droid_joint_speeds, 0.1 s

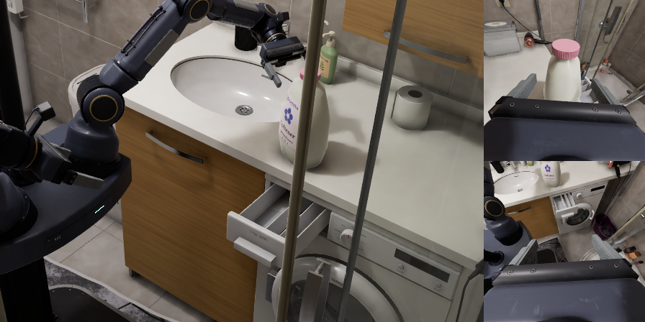R joints -20 -9 -19 104 27 74 97, 363 -146 350, 17 75 -64, 97 -22 0, 109. L joints 52 30 -32 71 76 96 57, 393 611 225, 84 -42 -35, -45 -89 -3, 110. Torso joints 542. Camera 1236 -885 1219, -45 66 -60, 81 59 5

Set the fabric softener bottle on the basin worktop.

[0.00, 0.00, 0.00, 0.00, 0.00, 0.00, 0.00, 0.01, 0.30, -0.05, -0.03, -0.26, -0.01, 0.37, 0.14, 0.00, 0.000]
